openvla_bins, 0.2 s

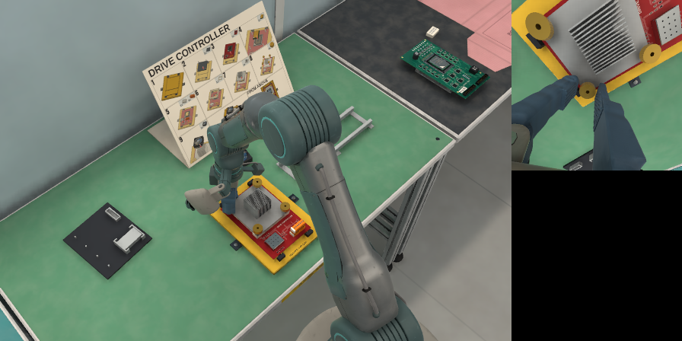R -67 94 1459, -2 67 74, -8 74 -67, 31. Base. Camera 1273, 1 -60 -80

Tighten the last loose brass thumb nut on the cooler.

132 128 129 129 89 73 0 128 128 128
